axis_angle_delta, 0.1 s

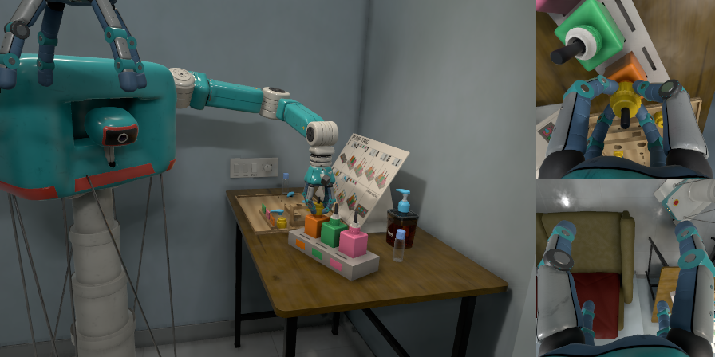R 511 -320 1216, 0 0 -100, 0 100 0, 126, tips 0 -73 123, 72 0 123, 0 72 123, -72 0 123. L 481 379 869, 2 0 -100, -19 -98 -1, 26, tips 0 20 123, 20 0 122, 0 -20 123, -20 0 122. Base. Camera 895 -562 1222, -51 82 -26, 84 53 3

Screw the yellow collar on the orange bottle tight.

right position: 0.1 0.1 0.0; rotation: -0.53 0.84 0.07 0.1
left position: 0.0 0.2 -0.7; rotation: 0.00 0.02 -1.00 27.5; gripper: 1.2; thumb: 0.0 -2.8 -1.7; index: -3.5 0.0 -2.5; middle: 0.0 3.6 -2.7; ring: 3.5 0.0 -2.5
base: 0.0 0.0 0.0
